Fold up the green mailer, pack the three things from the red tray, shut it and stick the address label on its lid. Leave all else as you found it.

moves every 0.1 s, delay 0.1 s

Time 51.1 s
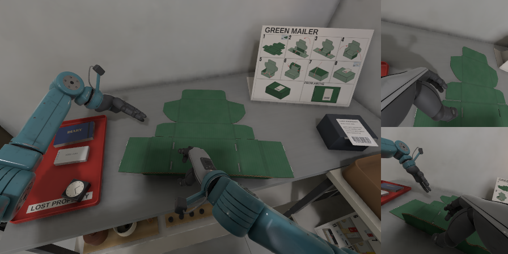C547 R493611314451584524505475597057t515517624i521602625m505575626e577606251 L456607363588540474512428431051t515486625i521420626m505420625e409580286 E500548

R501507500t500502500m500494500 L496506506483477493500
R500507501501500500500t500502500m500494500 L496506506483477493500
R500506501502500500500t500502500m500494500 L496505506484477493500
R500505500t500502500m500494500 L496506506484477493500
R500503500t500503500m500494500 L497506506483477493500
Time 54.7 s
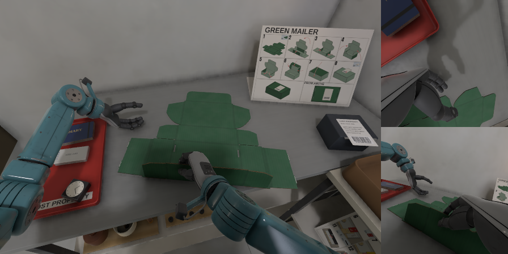C547 R493615314451583527504472596000t517550624i520565623m503556629e579607248 L452612372589517542516402507051t515486625i521420626m505420625e411586281 E500548

hold
hold
Rt501530484m503470481
Rt501528485i500497499m503473484
Rt500514494i500498499m501485493
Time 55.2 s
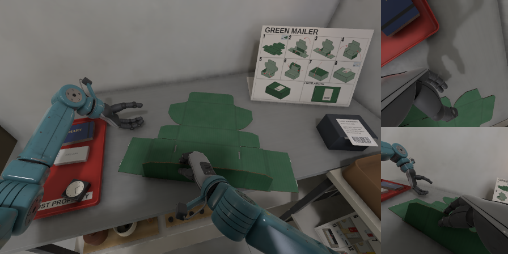C547 R493615314451583527504472596000t517550624i520566624m503556629e579607248 L452612372589517542516402507051t515486625i521420626m505420625e411586281 E500548

Rt500499500i500499500m501500500
Rt500499500i500501500m501501500
Rt500499500i500502500m501502500
Rt499499500i500503500m500502499
Rt499497500i500504500m500503499
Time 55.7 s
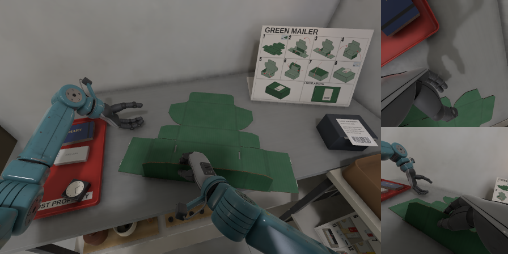C547 R493615314452583526505473596000t518548624i520567624m503559630e579607248 L452612372589517542516402507051t515486625i521420626m505420625e411586281 E500548

Rt498485500i500510501m501510498
Rt498478499i500516501m501513498
Rt498471497i501517501m501512497
Rt499479498i501510500m500506498
Rt499492500i501503500
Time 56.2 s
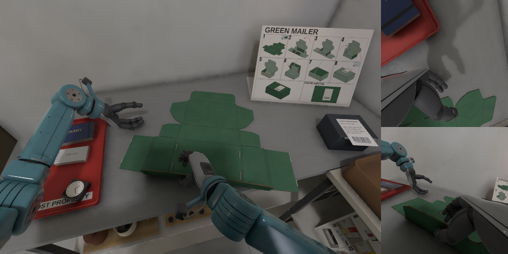C547 R493616314452583526505473596042t516523623i521586625m504573626e578607248 L452612372589517542516402507051t515486625i521420626m505420625e411586281 E500548

R500500500t500501502i500498500
Ri500496500m500499500
Rt500503501i500496500
Ri500496500
Ri500496500
Ri500495500
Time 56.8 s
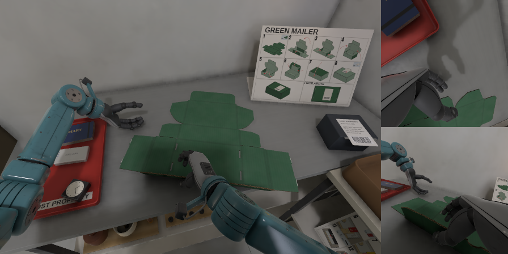C547 R493616314452583526505473596042t515521624i521583625m504573625e579607248 L452612372589517542516402507051t515486625i521420626m505420625e411586281 E500548

Ri500495500
Ri500495500
Ri500496500
Ri500496500
Ri500497500
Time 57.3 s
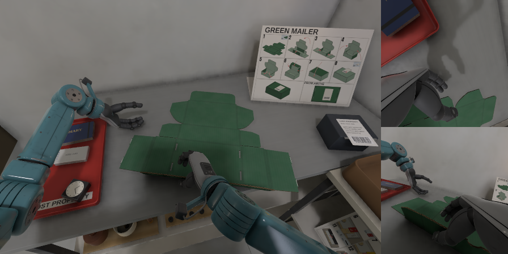C547 R493616314452583526505473596038t515521625i521576625m504573625e579607248 L452612372589517542516402507051t515486625i521420626m505420625e411586281 E500548

hold
hold
R500500499499501500500
R499500498497502500500
R499499497496502501500
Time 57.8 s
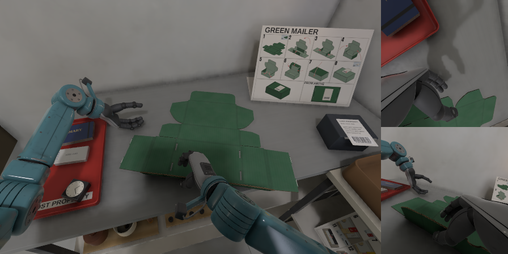C547 R493616314452584526506474596037t515521625i521573625m504573625e578607248 L452612372589517542516402507051t515486625i521420626m505420625e411586281 E500548

R499499497496503500500
R499499497496503500500
R499499497495503500500
hold
R500500499
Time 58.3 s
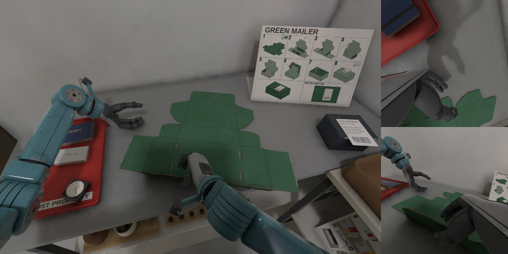C547 R493615312452585521511482598037t515521625i521573625m504573625e574608248 L452612372589517542516402507051t515486625i521420626m505420625e411586281 E500548

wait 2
Rm500499500
R499500500502501500500t500505500i500495500m500495500e501500500
R499501500504503500500m500495500e500501497
R500501500506503499500t500505500i500495500m500495500
R500501500506502499500t500505500i500495500m500495500
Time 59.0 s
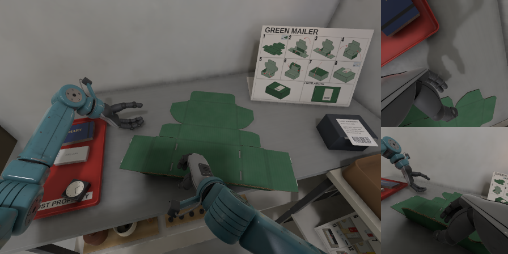C547 R492615312453585525513479597030t515524625i521569625m504569625e574608248 L452612372589517542516402507051t515486625i521420626m505420625e411586281 E500548

Rt500505500i500495500m500495500
R500501500501501500500t500505500i500495500m500495500
R500500500t500505500i500495500m500495500
Rt500505500i500495500m500495500
Rt500505500i500495500m500495500
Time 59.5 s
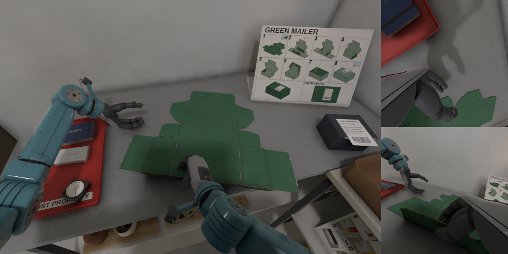C547 R493616312455584530515474595015t515531625i521562625m504561625e574609246 L452612372589517542516402507051t515486625i521420626m505420625e411586281 E500548

Rt500505500i500495500m500495500
Rt500506500i500495500m500494500
Rt500506500i500494500m500494500
Rt500506500i500494500
Rt501513495i499492497m500496497
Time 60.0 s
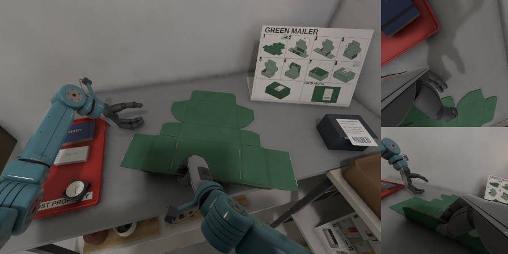C547 R492616312455584530515474595002t515537625i521554626m504554626e574609246 L452612372589517542516402507051t515486625i521420626m505420625e411586281 E500548

Rt503526487i499486492m501492494
Rt505536480i498480488m501488492
R500498500t505534482
R501489502497499500500m500487494
R502479504494497501500i497480489
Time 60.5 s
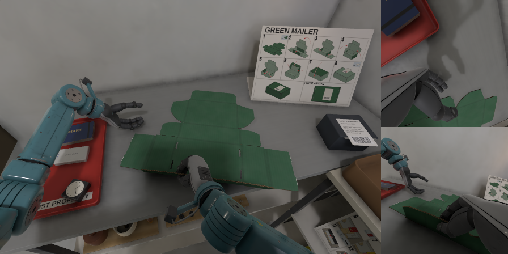C547 R493615312455584531515474595000t515540624i522552625m505553625e573609246 L452612372589517542516402507051t515486625i521420626m505420625e411586281 E500548

R502475505494496501500
R503474505494497500500
R503474505493497500500e493493524
R502474505493497501500e493491526
R502475505493497501500e496488529
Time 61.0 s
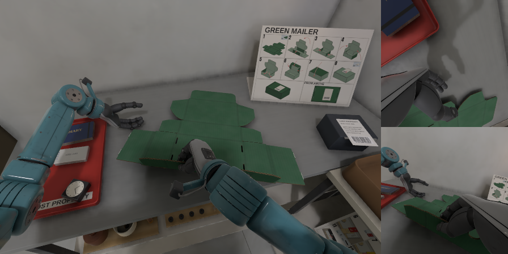C547 R494603314452586518510485598000t516540624i522552625m504552625e571606256 L452612372589517542516402507051t515486625i521420626m505420625e411586281 E500548

R502474504494497500500e500483532
R502474505494496500500e502480534
R503476505494497500500e503480530
R502486503496498500500e502487518
R501494501e501495507
